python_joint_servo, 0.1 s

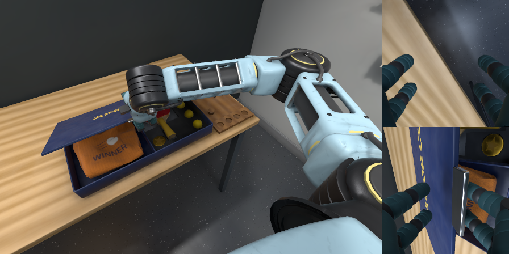R joints 85 44 -85 120 -130 84 77, 531 -116 1025, 63 0 -77, -77 -1 -63, 32, tips 18 -24 131, 19 25 131, -19 25 131, -19 -24 131. L joints 84 75 -80 123 91 -94 18, 396 287 991, 0 0 -100, -87 50 0, 69, tips 19 43 131, 19 -42 131, -19 -43 131, -19 43 131. Torso joints 706. Base. Head -32 49. Camera 120 -40 1403, 56 -35 -75, -52 -85 0
right.servo_j([1.492, 0.762, -1.478, 2.091, -2.269, 1.460, 1.337])
right.gripper.move(0.032)
right.move_thumb(0.018, -0.024, 0.131)
right.move_index(0.019, 0.025, 0.131)
right.move_middle(-0.019, 0.025, 0.131)
right.move_ring(-0.019, -0.024, 0.131)
left.servo_j([1.467, 1.304, -1.397, 2.142, 1.590, -1.644, 0.315])
left.gripper.move(0.069)
left.move_thumb(0.019, 0.043, 0.131)
left.move_index(0.019, -0.042, 0.131)
left.move_middle(-0.019, -0.043, 0.131)
left.move_ring(-0.019, 0.043, 0.131)
torso.move(0.706)
base.move(0.000, 0.000, 0.000)
head.move(-0.551, 0.851)

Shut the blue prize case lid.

right.servo_j([1.440, 0.781, -1.537, 2.154, -2.371, 1.442, 1.409])
right.move_index(0.019, 0.023, 0.130)
right.move_middle(-0.019, 0.023, 0.131)
left.servo_j([1.469, 1.304, -1.396, 2.142, 1.592, -1.647, 0.315])
left.move_index(0.019, -0.043, 0.131)
torso.move(0.705)
head.move(-0.548, 0.850)
